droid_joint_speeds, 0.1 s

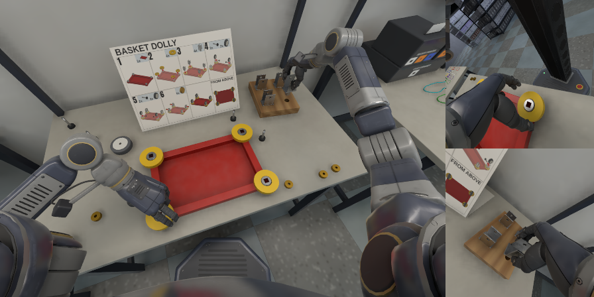R joints 30 69 -48 50 54 -68 -14, 701 -260 132, 0 0 -100, 94 34 0, 27, tips 15 26 124, 24 68 125, 7 68 125, -10 43 56, -22 41 51. L joints 87 60 -99 125 97 -92 -74, 231 182 81, -1 0 -100, 44 90 0, 89, tips 15 5 124, 24 -99 126, 7 -99 126, -10 -40 66, -21 -39 59. Torso joints 550. Base. Head 0 57. Camera 103 0 598, 54 0 -84, 0 -100 0

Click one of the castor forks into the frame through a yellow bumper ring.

[-0.02, 0.18, 0.15, 0.03, 0.41, -0.40, -0.67, 0.87, 0.000, 0.000, 0.000, 0.000, 0.000, 0.000, -0.006, -0.011, 0.001, 0.000, 0.000, 0.000, 0.000, 0.000, 0.000, 0.00, 0.00, 0.00, 0.00, 0.00, 0.00, 0.00, 0.07, 0.000, 0.000, 0.000, 0.000, 0.000, 0.000, 0.000, 0.000, 0.000, 0.000, 0.000, 0.000, 0.000, 0.000, 0.000, 0.000, 0.000, 0.000, 0.00, 0.00, 0.00]
